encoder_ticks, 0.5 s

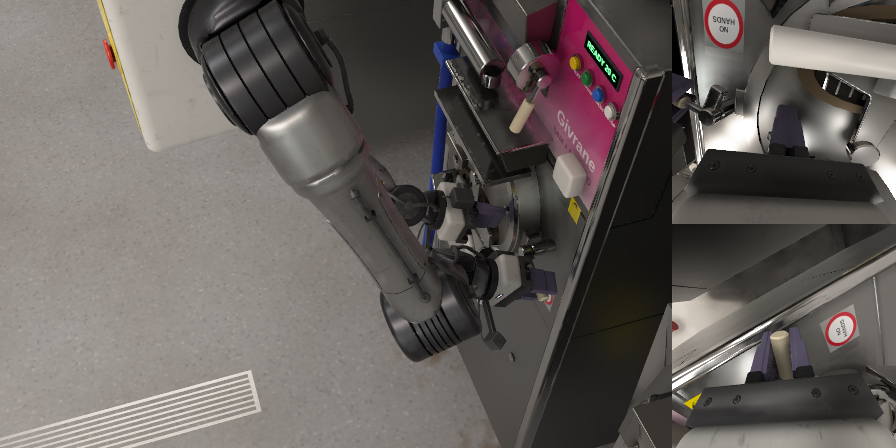R joints 22 24 -83 64 -51 -65 51, 462 -219 884, 90 -25 -34, -27 30 -92, 17. L joints 11 -5 -52 44 -109 -34 129, 453 -58 886, 92 -28 -29, 29 96 0, 0. Torso joints 652. Base. Camera -103 -841 2049, 20 59 -78, 93 -36 -3
2293,2318,1107,2771,1468,1308,2625,17,2172,1987,1451,2544,813,1665,3520,0,652,0,0,2048

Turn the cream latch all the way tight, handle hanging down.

2286,2310,1103,2729,1403,1410,2914,0,2177,1985,1450,2536,813,1667,3524,0,653,0,0,2048
